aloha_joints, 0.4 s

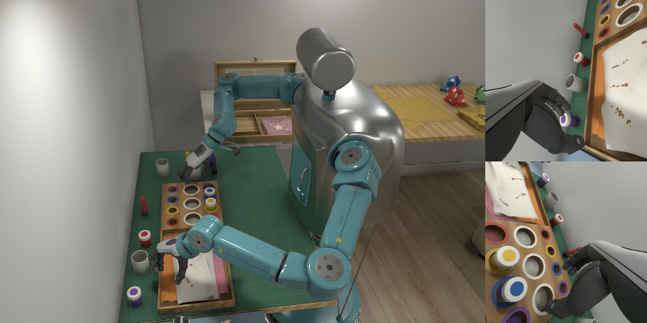R joints 87 37 -90 122 39 -79 56, 493 -102 878, 10 -20 -98, 88 47 0, 60, tips 15 9 124, 21 85 125, 4 85 125. L joints 65 58 -57 99 65 -56 -11, 585 303 873, 17 18 -97, -73 68 0, 50, tips 15 -14 124, 21 -79 125, 4 -79 125. Torso joints 245. Base. Camera 517 932 1696, -15 -80 -59, -99 15 4
[1.142, 1.016, -1.001, 1.723, 1.135, -0.974, -0.190, 0.52, 0.015, -0.014, 0.124, 0.021, -0.079, 0.125, 0.004, -0.079, 0.125, 1.517, 0.653, -1.565, 2.130, 0.686, -1.372, 0.985, 0.63, 0.015, 0.009, 0.124, 0.021, 0.085, 0.125, 0.004, 0.085, 0.125, 0.245, 0.000, 0.000, 0.000]

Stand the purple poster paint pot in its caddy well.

[1.188, 0.934, -1.006, 1.549, 1.253, -0.955, -0.466, 0.52, 0.015, -0.014, 0.124, 0.021, -0.079, 0.125, 0.004, -0.080, 0.125, 1.537, 0.874, -1.531, 1.997, 0.875, -1.084, 0.741, 0.63, 0.015, 0.009, 0.124, 0.021, 0.085, 0.125, 0.004, 0.085, 0.125, 0.245, 0.000, 0.000, 0.000]
